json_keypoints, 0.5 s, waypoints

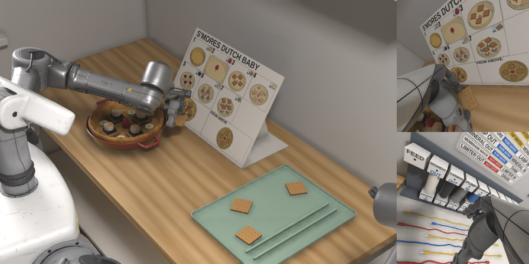R 713 -409 238, 0 0 -100, 97 -26 0, 104, tips 9 -10 133, 25 112 135, 7 113 135, -11 113 131. L 619 486 109, 0 0 -100, -70 -72 0, 28, tips 14 -19 123, 17 -80 123, 7 -47 72, -11 -45 64. Base. Camera -81 -942 1163, 39 72 -57, 87 -48 -1
{"right": {"points": [713.7, -409.1, 357.5, 653.6, -392.9, 237.8, 773.1, -424.7, 237.3], "thumb": [8.8, -10.0, 133.1], "index": [24.9, 112.2, 134.9], "middle": [6.5, 112.7, 135.3], "ring": [-11.4, 113.1, 131.3]}, "left": {"points": [619.7, 486.1, 228.5, 602.6, 468.5, 108.6, 636.2, 503.0, 108.4], "thumb": [14.5, -19.4, 123.4], "index": [17.0, -80.4, 123.3], "middle": [6.9, -47.2, 72.0], "ring": [-10.8, -45.2, 63.5]}, "base": [0.0, 0.0, 0.000]}

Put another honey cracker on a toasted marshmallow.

{"right": {"points": [713.8, -408.9, 357.5, 653.7, -392.6, 237.8, 773.2, -424.4, 237.3]}, "left": {"points": [589.4, 625.2, 221.3, 578.8, 612.4, 101.3, 599.3, 639.0, 101.3], "thumb": [14.4, -23.1, 122.8], "index": [17.0, -77.8, 122.8], "middle": [6.9, -47.2, 71.9], "ring": [-10.8, -44.5, 64.2]}}
